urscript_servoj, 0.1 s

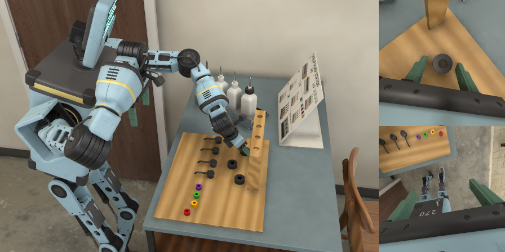R joints 132 41 -68 113 127 -115 85, 318 -181 433, 0 0 -100, 0 -100 0, 110. L joints 106 15 -119 73 -114 69 -70, 625 169 35, 41 33 -85, 63 -77 1, 60. Torso joints 482. Base. Camera 741 -1183 1172, -20 77 -60, 97 23 -4
servoj([2.3107, 0.7115, -1.1923, 1.9692, 2.2209, -2.0098, 1.4790]) # right
rq_move(0) # right
servoj([1.8529, 0.2556, -2.0840, 1.2726, -1.9943, 1.1992, -1.2257]) # left
rq_move(116) # left
set_torso([0.482])
set_base([0.000, 0.000, 0.0000])

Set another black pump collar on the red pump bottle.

servoj([1.8365, 0.2515, -2.0874, 1.2465, -2.0018, 1.1815, -1.2346]) # left
set_base([0.000, 0.000, -0.0001])
